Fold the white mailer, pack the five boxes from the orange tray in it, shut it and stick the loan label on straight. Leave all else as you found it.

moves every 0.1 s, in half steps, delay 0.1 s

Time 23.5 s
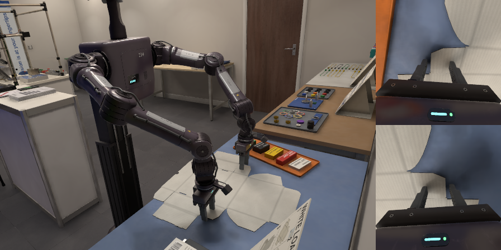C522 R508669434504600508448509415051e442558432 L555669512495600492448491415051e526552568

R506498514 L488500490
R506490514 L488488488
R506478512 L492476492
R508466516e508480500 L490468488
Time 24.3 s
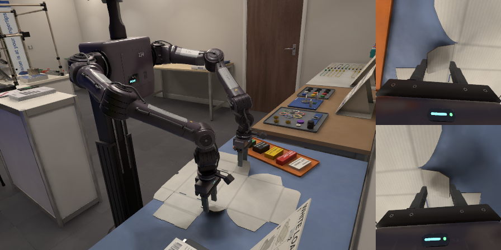C522 R510661438504600506448507415053e443554432 L552661508496600494449493414052e526548567

R523480544506500496500 L472480460494500502500
R525484548514500492500 L469486454486500508500
R529484552524500486500 L467486452476500514500
R527488552530500482500 L467488452472500518500
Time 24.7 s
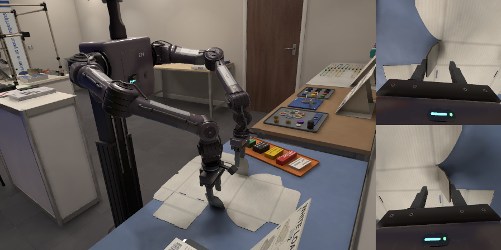C522 R516656447508599513449515416051e445553433 L547656498492599486449484415051e526546566

R525494550530500480500 L469492452470500520500
R523506546528500480500 L471506456470500518500
R522518542528500482500 L474516462470500516500
R518526532528500484500 L480526472472500518500
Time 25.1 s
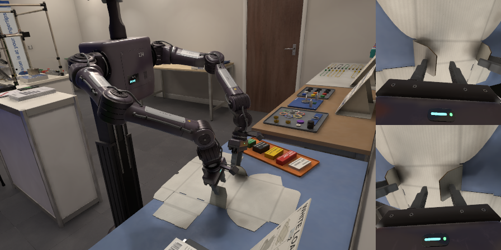C522 R522657458521591535453540422051e440557431 L540657488479591465453460422051e526551570

R514528524526500484500 L484528478474500516500
R506524514516500488500 L488524488482500510500
R502518508508500494500 L492518494492500504500
R500508506 L496510498
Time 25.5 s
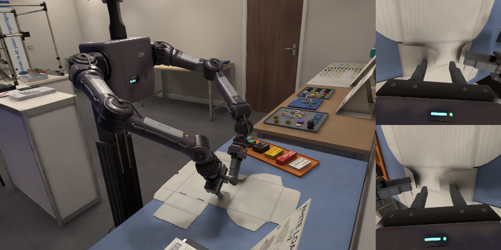C522 R525663462529583548457556429051e439565433 L538662484471582451458443430051e524560572

L496502500498500500500
L498500502
hold
R496498502 L500498504502500500500
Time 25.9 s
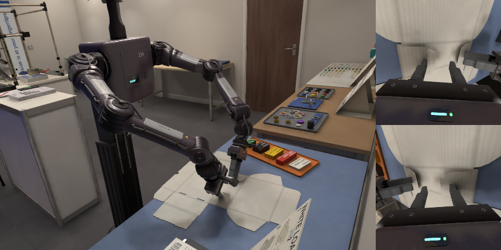C522 R525663462529582549458557430051e439566433 L538663483471582450457442430050e524561572

R490476492492500504500 L506476514508500496500
R482450476484500510500 L514450526516500490500
R474436464476500514500 L520436540524500484500
R468438458472500518500 L523436548530500482500
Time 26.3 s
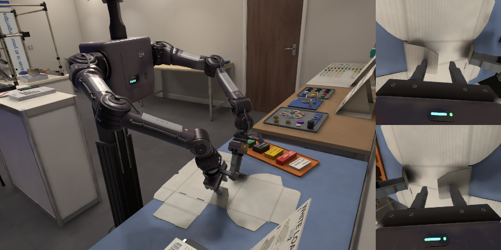C522 R523656459525587542455549425051e438561430 L540656487475587458455451425051e526556574

R470440458472500518500 L523438546530500482500
R468446462472500518500 L517446544528500484500
R442466483478500514500 L489468558522500488500
R414488503484500510500e466478474 L457490576516500490500
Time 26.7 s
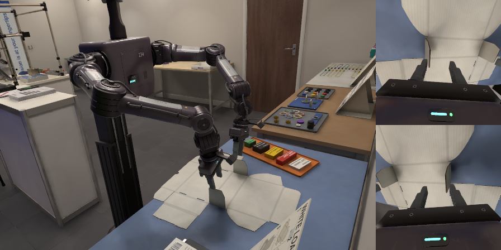C522 R516644450514596522450526417051e438550427 L544644497487596477450474418051e528542575

R400502515488500508500 L441502581512500492500
R402508519490500506500 L437508579510500494500e501490546
R404514521494500506500 L437514575508500496500
R406518521496500506500 L439516571506500498500
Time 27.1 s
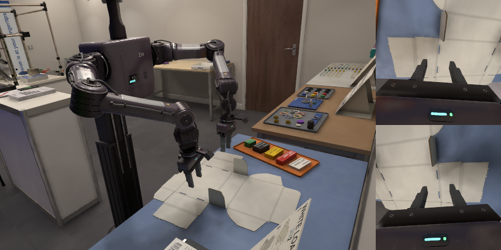C522 R495645453509599513449516416051e426547420 L532645515492599486449484415051e529538587

R408518521496500504500 L437518571504500498500
R408518523496500502500 L435520573504500498500
R406518525496500502500 L435518573506500498500
R408518525496500504500e460502492 L437518569506500498500e490504536
